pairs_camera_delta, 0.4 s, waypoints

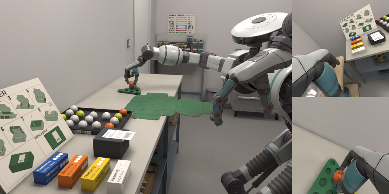R -107 -112 1902, -1 96 27, -90 -13 42, 21, tips 22 29 153, 22 86 154, 9 55 79. L 241 43 637, -1 96 28, 98 -4 17, 119, tips 21 14 152, 30 -130 154, 6 -130 154. Base. Camera 494, 1 -96 -28

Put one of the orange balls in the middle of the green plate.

R: position x=+1 y=+28 z=+8 rotation rx=+0.0 ry=+0.1 rz=+0.0 grip=+2 thumb thumb_x=+0 thumb_y=-1 thumb_z=+0 index index_x=+0 index_y=+1 index_z=+0 middle middle_x=+0 middle_y=+0 middle_z=+0 | L: position x=+0 y=+0 z=+0 | base forward=+0 left=+0 turn_left=+0.0
